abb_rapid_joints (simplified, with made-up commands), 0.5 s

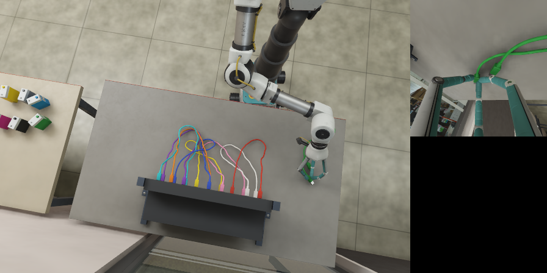R joints 39 8 -76 82 9 -68 -31, 636 122 28, 56 14 -82, -28 96 -3, 7, tips 0 -18 198, 5 4 198, -4 3 197. Torso joints 543. Base. Camera 713 -332 1218, -20 -1 -98, -3 100 0
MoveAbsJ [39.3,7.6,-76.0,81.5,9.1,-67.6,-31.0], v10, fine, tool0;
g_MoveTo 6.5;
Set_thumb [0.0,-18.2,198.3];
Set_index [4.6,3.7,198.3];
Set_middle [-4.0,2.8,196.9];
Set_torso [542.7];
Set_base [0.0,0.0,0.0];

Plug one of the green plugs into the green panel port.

MoveAbsJ [30.6,16.9,-72.4,103.2,0.3,-86.9,-19.2], v300, fine, tool0;
g_MoveTo 1.4;
Set_thumb [0.0,-0.2,192.4];
Set_index [-4.0,-12.6,191.2];
Set_middle [7.8,-2.3,191.7];
Set_base [0.2,-0.1,0.0];
